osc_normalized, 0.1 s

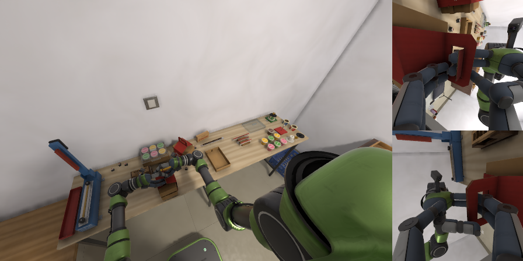R 528 18 1049, 0 92 -39, 0 -39 -92, 50, tips 0 -33 146, 12 33 147, -12 36 147. L 505 2 1018, 0 -88 -48, 0 -48 88, 36, tips 0 27 146, 12 -25 147, -12 -25 147. Base. Camera 109 -32 1762, 65 -28 -70, -39 -92 0

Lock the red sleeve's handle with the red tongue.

[0.001, 0.008, -0.006, -0.057, 0.000, 0.000, 0.21, 0.000, 0.000, 0.000, 0.000, 0.000, 0.000, 0.000, 0.000, 0.000, 0.001, 0.003, 0.002, 0.000, 0.000, 0.000, 0.37, 0.000, 0.000, 0.000, 0.000, 0.000, 0.000, 0.000, 0.000, 0.000, 0.000, 0.000, 0.000]
